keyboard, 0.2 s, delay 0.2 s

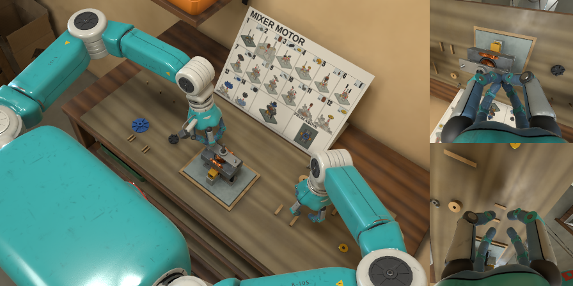R 281 913 406, 0 100 0, -89 0 -46, 32, tips 0 -22 124, 22 0 123, 0 23 123, -23 0 123. L 37 878 579, 21 96 -17, -95 15 -27, 8, tips 0 11 121, 8 0 121, 0 -11 121, -11 0 123. Base. Camera 1034, 5 84 54, 100 -6 0

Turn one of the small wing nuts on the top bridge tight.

L> r19 k1 q5 j1 z7 thumb 0 2 0 index 3 0 0 middle 0 -2 0 ring -2 0 0
